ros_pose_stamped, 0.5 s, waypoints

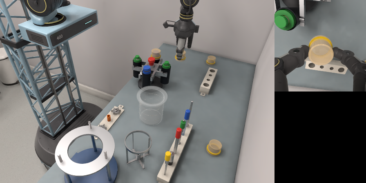R 674 264 187, 0 1 -100, -21 98 1, 41, tips 0 -32 175, 30 100 175, 0 32 178, -30 94 176. Base. Camera 977 -676 746, -39 65 -65, 86 51 0
pose: {position: {x: 0.6736, y: 0.2638, z: 0.1870}, orientation: {x: 0.105, y: -0.994, z: -0.005, w: 0.001}}
gripper: {position: 0.0407}
thumb: {thumb_x: 0.0000, thumb_y: -0.0319, thumb_z: 0.1753}
index: {index_x: 0.0303, index_y: 0.0999, index_z: 0.1747}
middle: {middle_x: 0.0000, middle_y: 0.0321, middle_z: 0.1777}
ring: {ring_x: -0.0303, ring_y: 0.0943, ring_z: 0.1759}
base: {forward: 0.0000, left: 0.0000, turn_left: 0.000}

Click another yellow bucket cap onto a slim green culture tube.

pose: {position: {x: 0.6607, y: 0.1807, z: 0.2158}, orientation: {x: 0.007, y: -1.000, z: -0.006, w: 0.003}}
gripper: {position: 0.0257}
thumb: {thumb_x: 0.0000, thumb_y: -0.0043, thumb_z: 0.1655}
index: {index_x: 0.0303, index_y: 0.0997, index_z: 0.1748}
middle: {middle_x: 0.0000, middle_y: -0.0114, middle_z: 0.1587}
ring: {ring_x: -0.0303, ring_y: 0.0943, ring_z: 0.1758}
